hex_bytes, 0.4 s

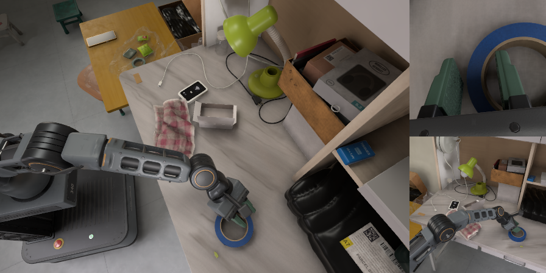R 93 667 96, 60 66 -45, -61 1 -79, 37. Camera 692, -2 89 46, 100 2 0

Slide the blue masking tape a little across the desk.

8287FF7D5800800800878
